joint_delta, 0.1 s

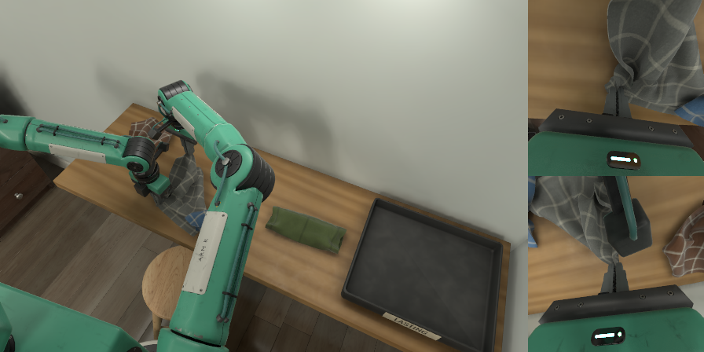R joints 105 -1 -116 58 -63 77 65, 701 47 88, 0 0 -100, 22 98 0, 3. L joints 97 29 -107 105 92 -75 60, 548 89 15, 1 -1 -100, -25 -97 0, 2. Torso joints 580. Base. Camera 85 -393 927, 57 18 -80, 31 -95 0

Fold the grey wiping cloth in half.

R500500500499500500499502 L499501498499499499498499 B500500500
